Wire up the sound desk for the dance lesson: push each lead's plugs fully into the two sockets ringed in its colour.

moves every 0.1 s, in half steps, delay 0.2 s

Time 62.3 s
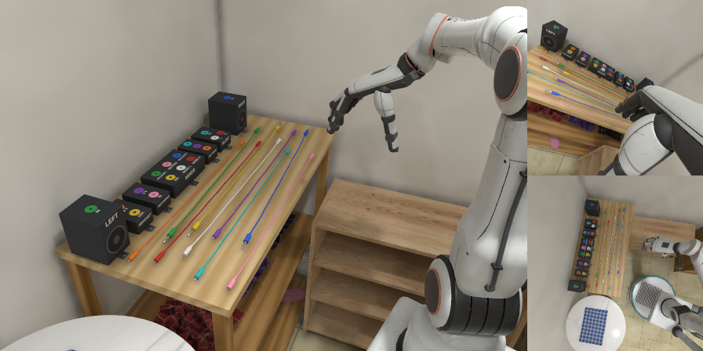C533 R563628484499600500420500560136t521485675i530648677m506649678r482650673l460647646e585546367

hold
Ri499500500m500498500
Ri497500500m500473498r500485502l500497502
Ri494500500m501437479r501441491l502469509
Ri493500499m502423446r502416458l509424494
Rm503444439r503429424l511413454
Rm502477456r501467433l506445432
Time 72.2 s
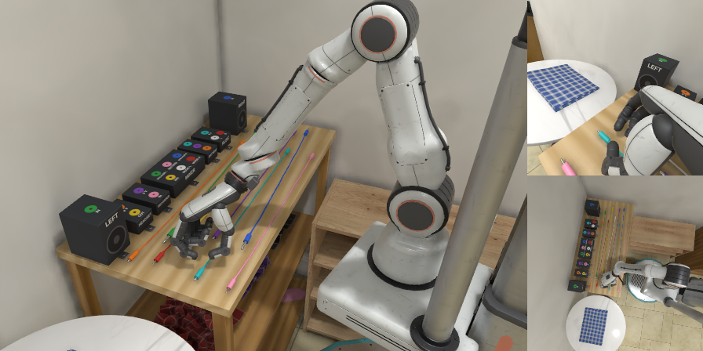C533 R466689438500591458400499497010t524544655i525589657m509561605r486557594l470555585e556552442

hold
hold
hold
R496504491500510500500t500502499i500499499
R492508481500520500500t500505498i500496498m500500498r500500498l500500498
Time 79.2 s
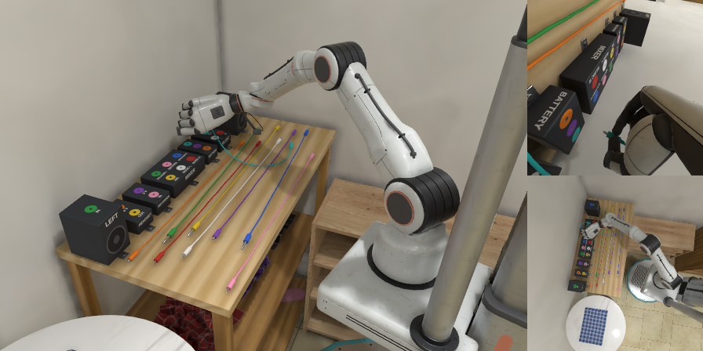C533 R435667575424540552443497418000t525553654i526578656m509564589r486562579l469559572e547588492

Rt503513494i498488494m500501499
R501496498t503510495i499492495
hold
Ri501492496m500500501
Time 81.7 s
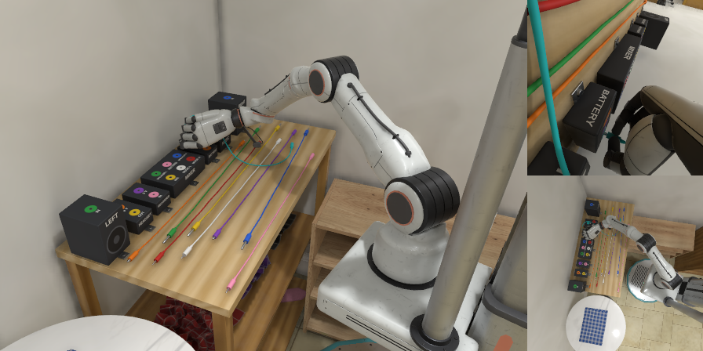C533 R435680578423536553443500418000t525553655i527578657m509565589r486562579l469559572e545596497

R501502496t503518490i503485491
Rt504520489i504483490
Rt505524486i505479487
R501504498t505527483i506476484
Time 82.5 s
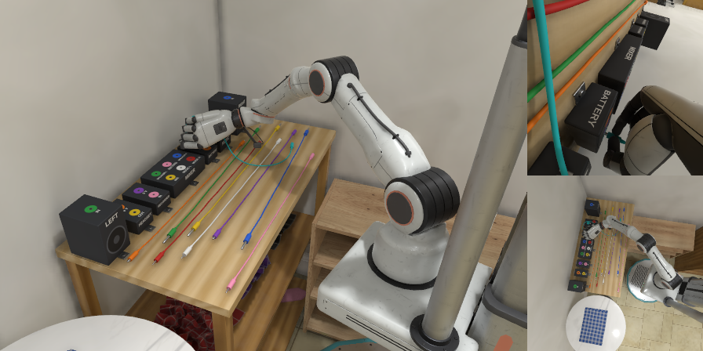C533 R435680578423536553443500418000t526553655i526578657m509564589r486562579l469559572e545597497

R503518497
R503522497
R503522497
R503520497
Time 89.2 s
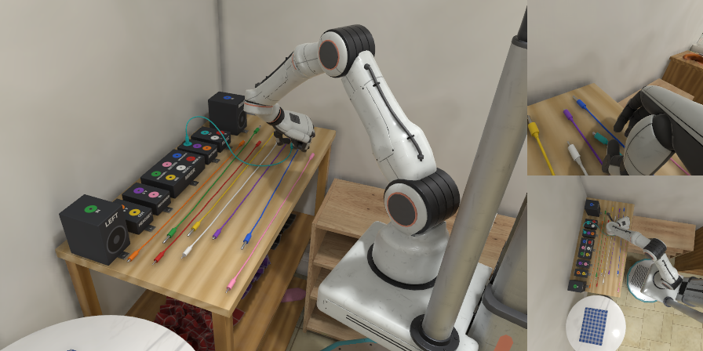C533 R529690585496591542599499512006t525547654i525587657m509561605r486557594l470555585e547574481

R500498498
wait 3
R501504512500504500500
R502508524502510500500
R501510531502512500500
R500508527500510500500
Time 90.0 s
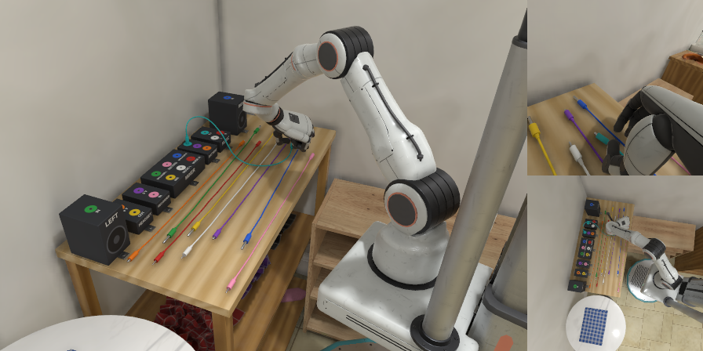C533 R529691587497591542600498510006t525547654i525587657m509561605r486557594l470555585e547575482

R502512516500506500500
R501518504
R501518498
R501516498
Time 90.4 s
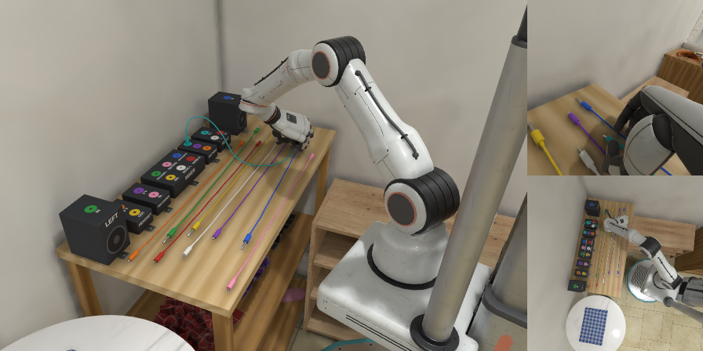C533 R529694592500591542600498503006t525547654i525587657m509561605r486557594l470555585e545582487

R501516498
R501512498
R500506498
hold
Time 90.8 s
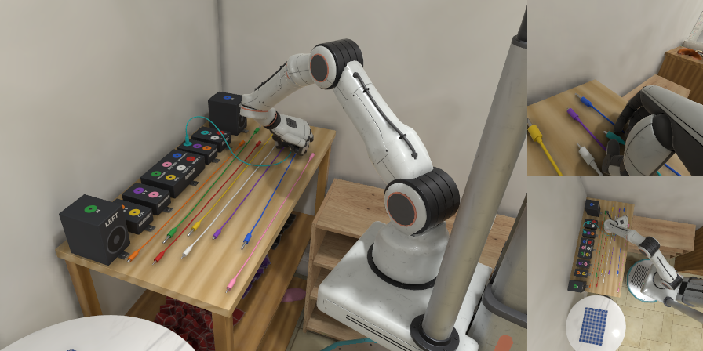C533 R529697592500591542600498503006t525547654i525587656m509561605r486557594l470555585e544584488

hold
hold
R500502498t500505500i500501500
R500500498
hold
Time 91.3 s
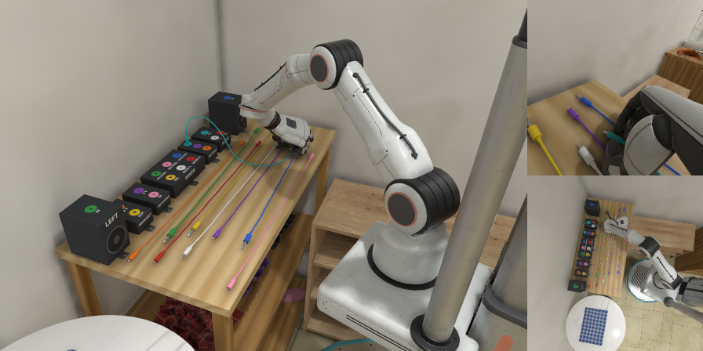C533 R529697592501591542600498503006t525547654i525587656m509562605r486557594l470555585e544584488

R502500500t500503500
Ri500501501
Rt500502500
Rt499503500i499501501
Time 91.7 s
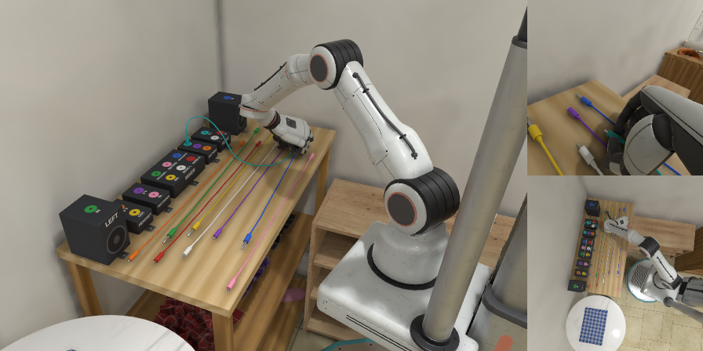C533 R529697592500591542600498503001t525552655i525587656m509562605r486557594l470555585e544584488

hold
Rt500503500
Rt500503500
hold
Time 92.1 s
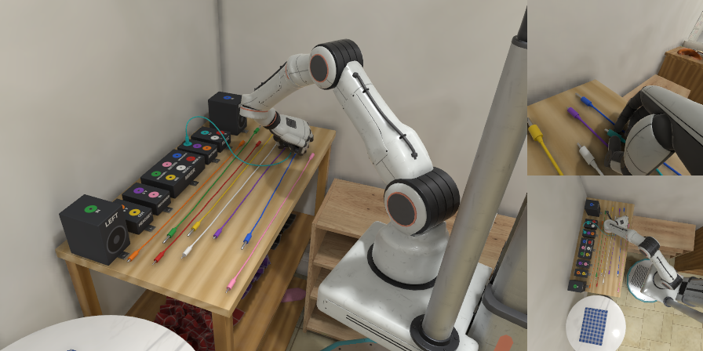C533 R529697592500591542600498503000t524555655i525588656m509562605r486557594l470555585e544584488

Rt500503500
Rt500503500
hold
Rt501504497i501495498m500500499r500500498l500500499
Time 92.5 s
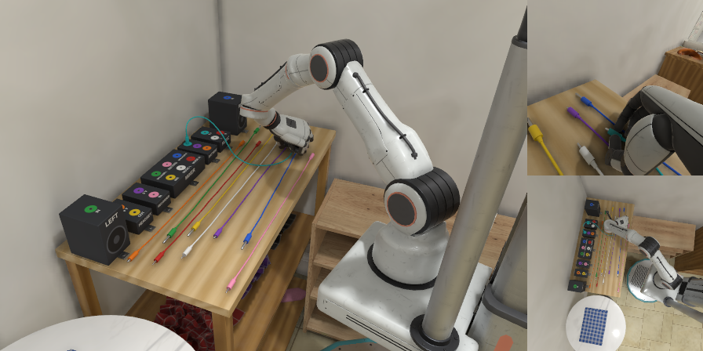C533 R529697592500591542600498503000t524557655i525588656m509562605r486557594l470555585e544584488

R501500498t502511493i502487495m500500496r500500496l501500496
Rt502510494i502488495m500500495r500500496
Rt501508495m500500495r500500496l501501496
Rt502509495m500500495r500500496l501501496
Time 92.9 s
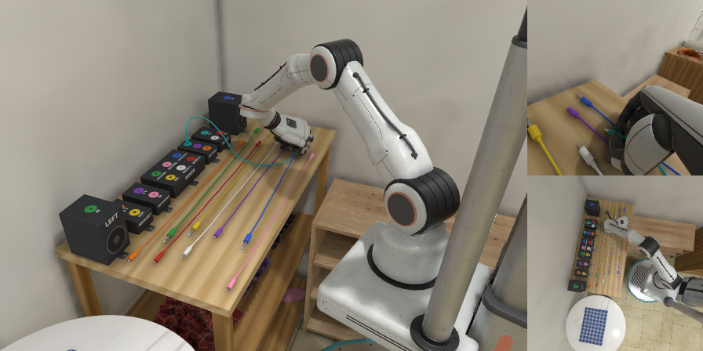C533 R529697592500591542600498503000t525560654i525586655m509562603r486557591l470555582e544584488

Rt502510494i502489495m500500496r500500496
Rt502511494m500500496r500501496l500501497
hold
Rt502512494i502488495m500501497r499501497l500501498
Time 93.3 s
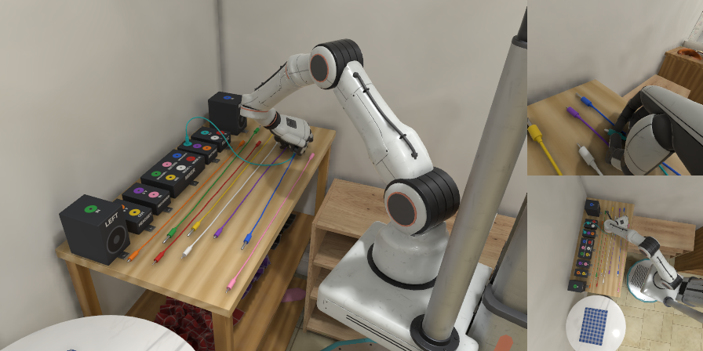C533 R529697592500591542600498504000t525559654i525585655m509562597r486557587l470556578e544584488

Rt502513493i502487494r499502498
hold
Rt502514492i503485493m500500498r500502498l500501499
R500498500
R498478500500498500500t503515491m500501498r500501498l500501499
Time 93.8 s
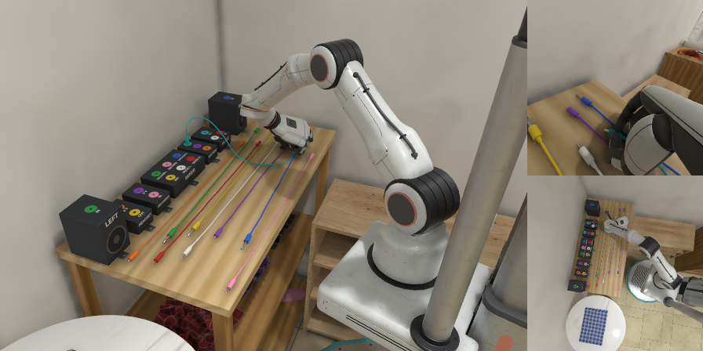C533 R529697592500591542600498504000t524559654i525585656m509563593r486559583l469558575e544584488

R496454501500492500500i503484492l501500499
R488446503496478499500t503517490m500501499r500501498l500500498
R479456507493462496500t502514492i502486493m500500498r500501498
R469466507492450494500m500500498l500501499
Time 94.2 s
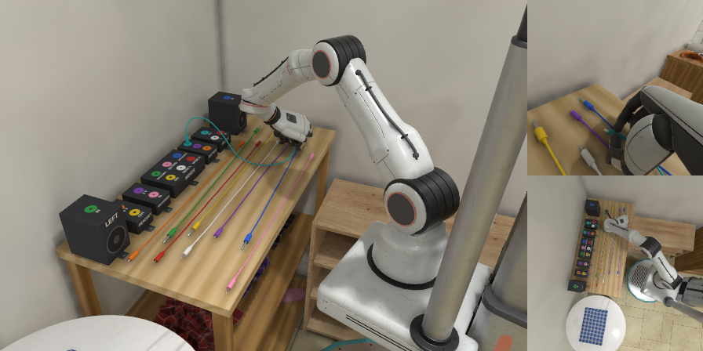C533 R528691592498591542600498508000t525559654i526585656m509564591r486560582l469559574e545582486

R464472504490444492500t503516491i503484492
R462474503492440492500t503518490i503483491
R461476501494440491500t503519489i503482490
R460478497496440491500r499500499
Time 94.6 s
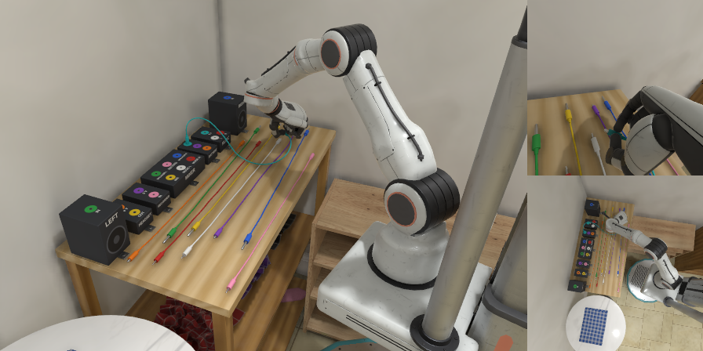C533 R520685593489594532589494545000t525559654i526585656m509564589r486561580l469560573e548574481

R458476497498438490500
R459476499499438488500
R459476499501438487500
R459478499504438489500
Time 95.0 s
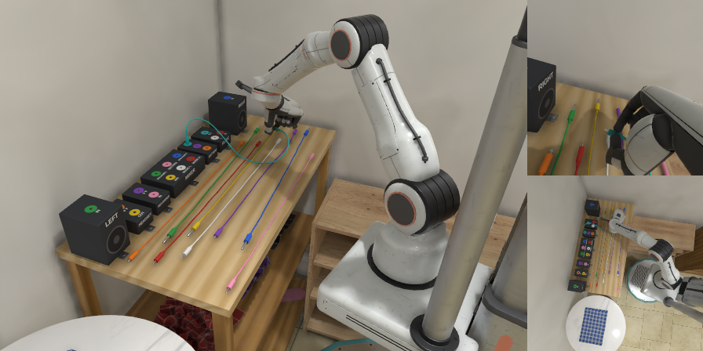C533 R511680593485596523559490580000t524559654i525585656m509564589r485561580l469560573e552568476

R461478499504440491500
R459480499506440490500
R458482497510438489500
R456482496512438491500
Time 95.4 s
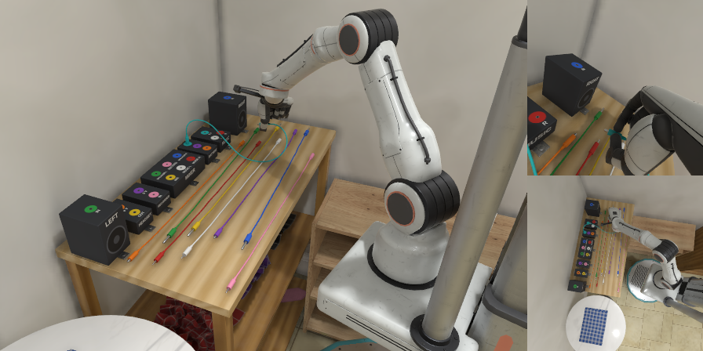C533 R502676593485597518516485598000t524559654i525585656m509564589r485561580l468560572e556565474

R456482498514438491500
R456484498517440492500
R453486501517440492500
R453484503521442493500
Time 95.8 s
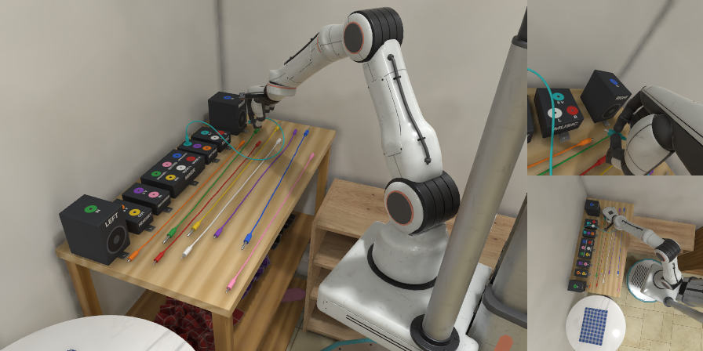C533 R491673592486597521463475590000t524559654i525585656m509564589r485561580l468560572e559564474

R452484505523442495500
R450486506527442494500
R450490506527442494500
R447494502530442495500
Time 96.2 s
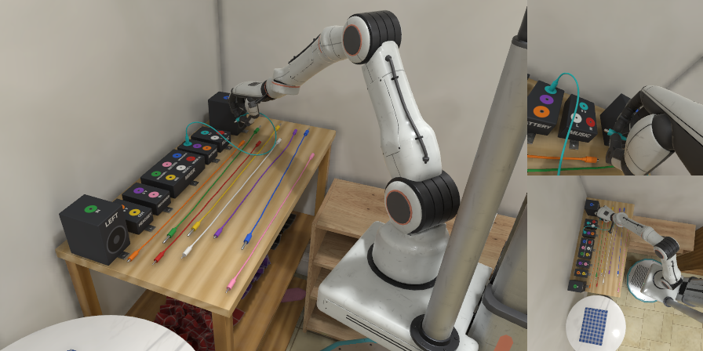C533 R482670593482594529432467565000t524559654i525585656m509564589r485561580l468560572e559566477

R446496498530442497500
R444498490533444499500
R442498489534444498500
R442500489535446500500
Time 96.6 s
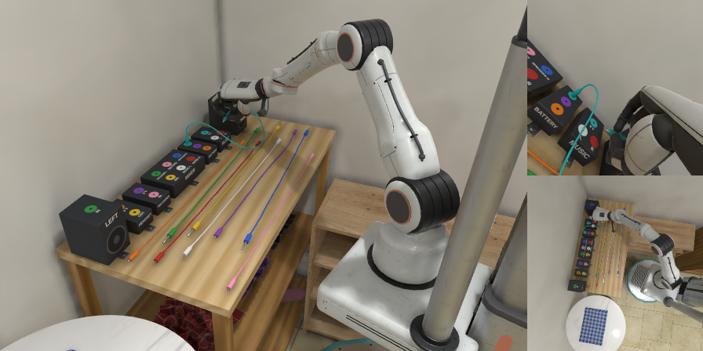C533 R469669594472587540410462522000t524559654i525585656m509564589r485561580l468560572e558572484

R445500492537446500500
R452500499539448501500
R460496505542450505500
R470496513545452506500
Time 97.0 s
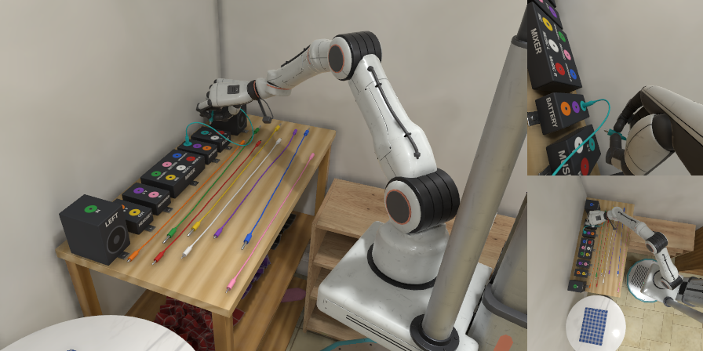C533 R456668592456576549410465474000t524559654i525585656m509564589r485561580l468560572e554580490

R478496520545454506500
R489498521545458506500
R496502519543464506500
R502504516537470508500
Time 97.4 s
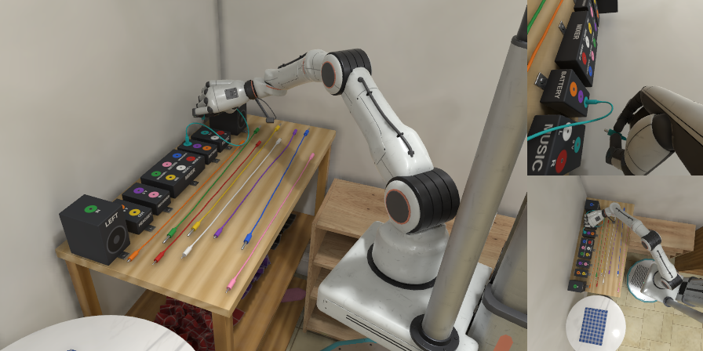C533 R449666596434555552430481432000t524559654i525585656m509564589r485561580l468560572e552596500

R503508514532474505500
R507516511526480504500
R506520507517486504500
R505516503509494502500
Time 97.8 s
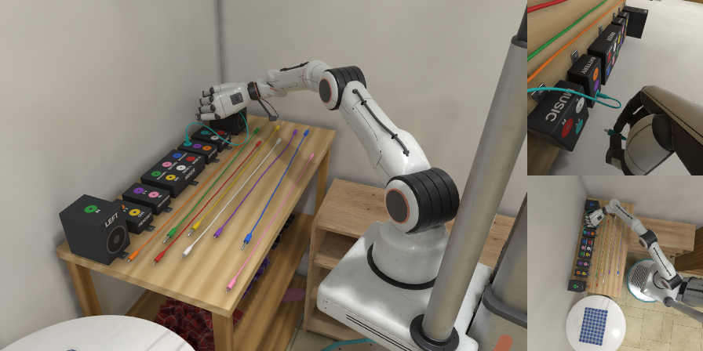C533 R449668600422539549445497416000t524559654i525585656m509564589r485561580l468560572e552608506

Rt503518489i504482491
Rt503514492i503486493m500501499r500501499l500500499
Rt502510495i502490496m500501498r500501498l500501498
Rt501508496i500492497l500500499
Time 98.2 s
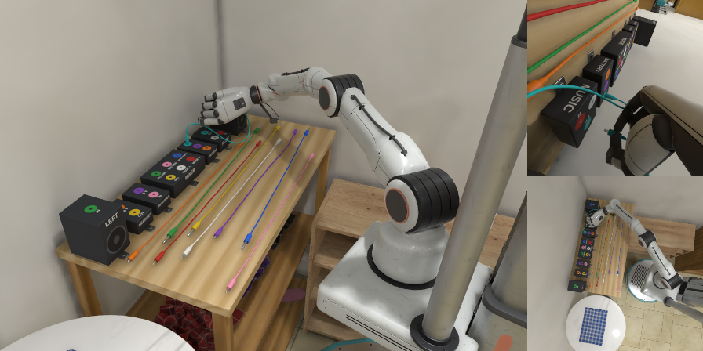C533 R449670600421536549448500415000t525559654i526585656m509564589r485561580l468560572e553611507

Rm500499500l501500500
Ri501492496r500500501
hold
hold
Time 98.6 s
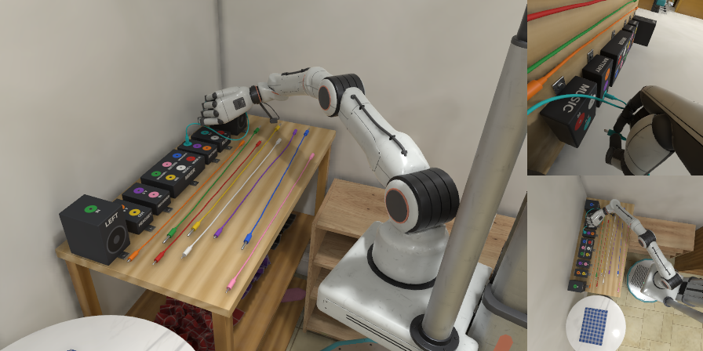C533 R449670600421537549447500415000t524559654i525585656m509564588r485562578l468560571e553611507

R498508499
R496522499
R495530497
R495528497502500501500
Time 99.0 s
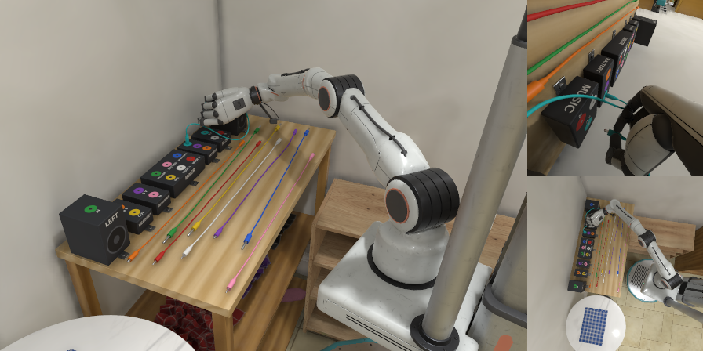C533 R449671600421537549448500415000t524559654i525585656m509564588r486561579l468560572e553612507

R498522499
R500514498
R501510498
R501508498
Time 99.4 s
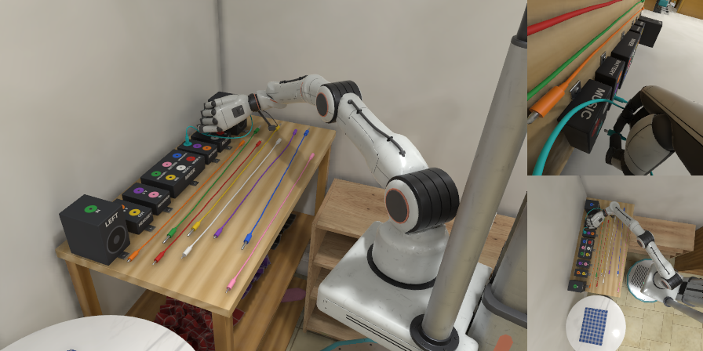C533 R448677601420536549448500415000t524559654i525585656m509564588r486561579l468560572e552616508

R501506498
R501504498
R503506497
R503508497t502510495i502491496m500500501l501499501
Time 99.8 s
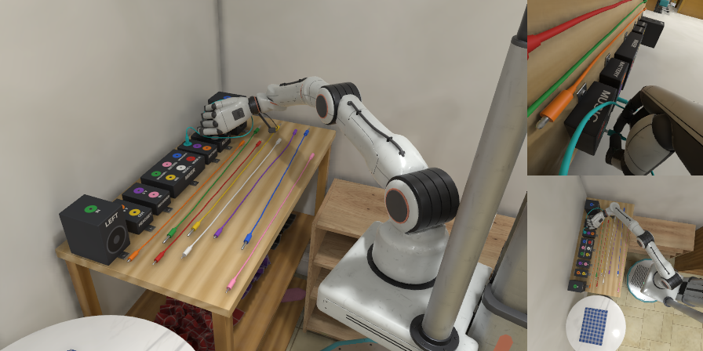C533 R448679600421536549448500415000t524559654i525585656m509564588r486561579l468560572e552617508

Rt502512494i502489495
Rt503514492i503487493
Rt503516491i503485492
Rt503518490i503483491
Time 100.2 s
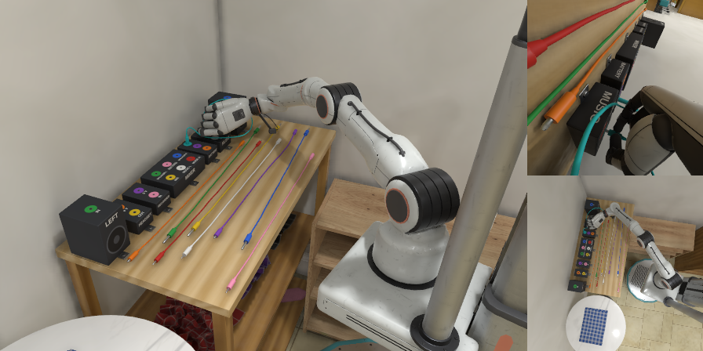C533 R448680600421536549448500415000t524559654i525585656m509564589r486561579l469559572e552617508

Rt503519489i503481490
hold
R501502496t504521487i504479488
R501504498t505526483i505475485
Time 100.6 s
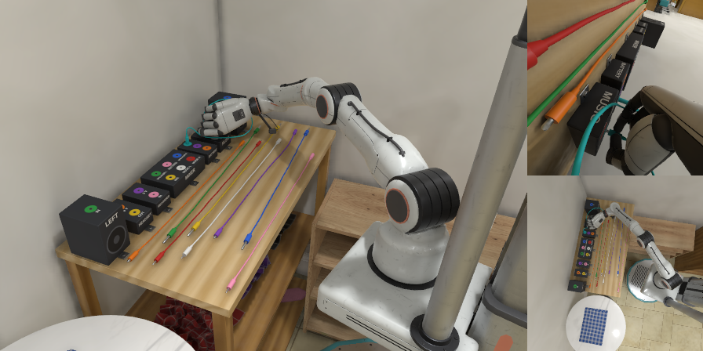C533 R448680600421536549448500415000t524559654i525585656m509564589r486561579l469559572e552618508

R503506497
R503510497t505526483i505474484
R504512499
R504516499
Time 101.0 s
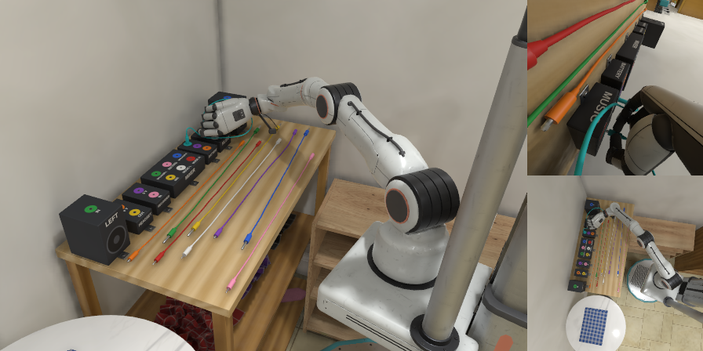C533 R448680600421536549448500415000t524560654i526585656m509564589r486561579l469559572e552617508

R504520499
R503524497
R503526497
R503522497
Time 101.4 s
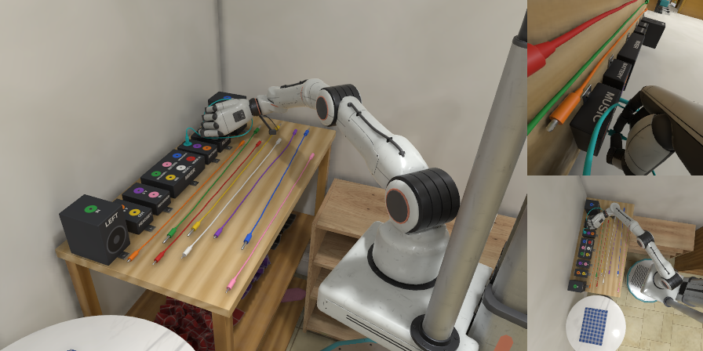C533 R448681601420535549448500415000t523560654i525585656m509564589r486561579l469559572e552619508

hold
hold
R501510498
R501500496
R499498496
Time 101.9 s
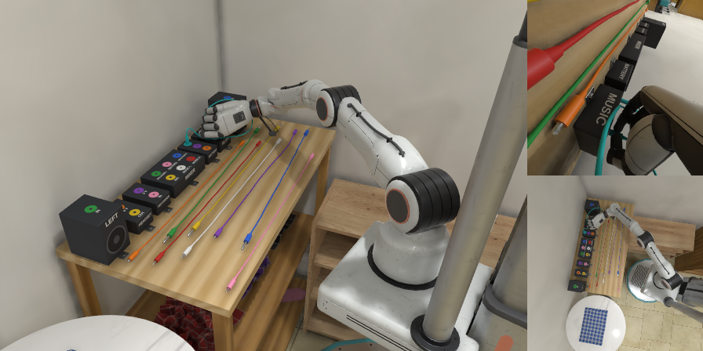C533 R448682601420535549447500415000t523560654i525585656m509564589r486561579l469559572e552619509

R501496496
hold
R501496498t505525484i505475485
Rt505522486i505478487l500500499
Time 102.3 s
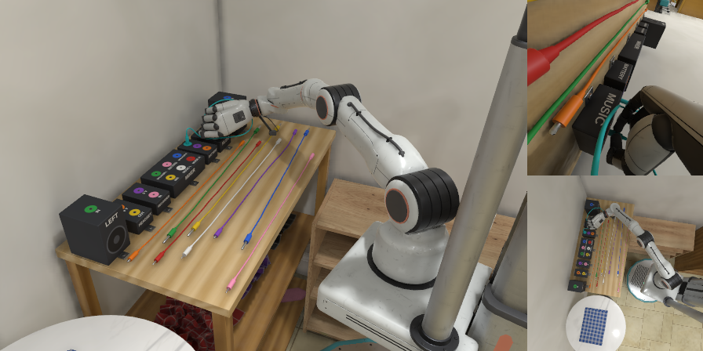C533 R448682600421536549447500415000t523560654i525585656m509564589r486561579l469559572e552618508

Rt505520488i504480489m500501499r500500499
hold
Rt503517490i503484491r500501499l501501499
R501498496t502514492i501486493m500500499
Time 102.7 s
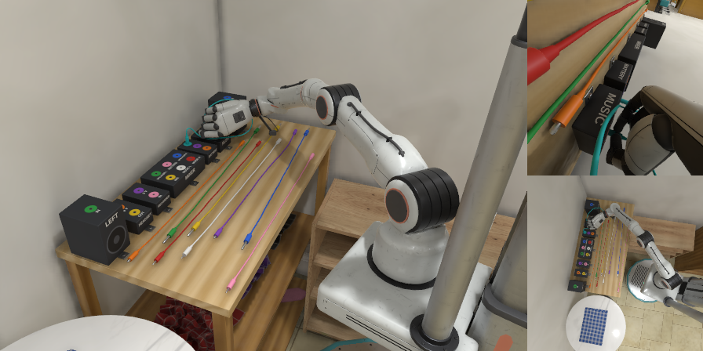C533 R448682600421536549448500415000t524560654i526585656m509564588r486561579l468559572e552618508

Rt502516490i501483491l501500500
R501496496t503513493i502487494
Rt503515491i503485492m500500501
Rt504518489i504482490l501500501
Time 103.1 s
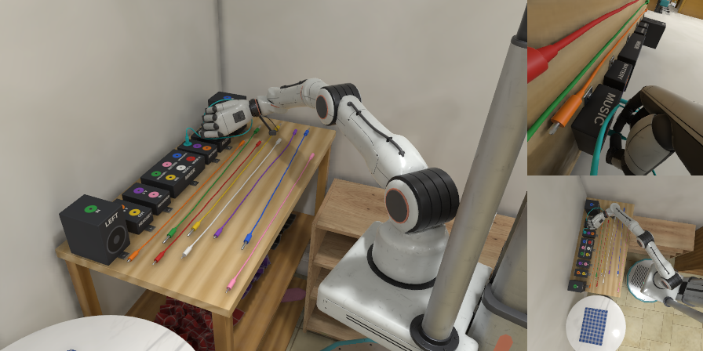C533 R448682600421536549447500415000t524559655i526584656m509564587r486562578l469560571e552618508

Rt504521487i504480488
Rt504524485i503477486r500499501
Rt504526483i503475484
Rt504527482i502473483
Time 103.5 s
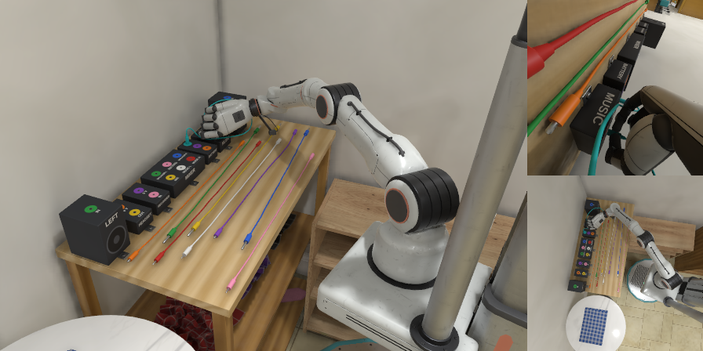C533 R448681600420536549447500415000t526559655i529585657m509565588r486562579l469560572e552618508

hold
hold
hold
hold
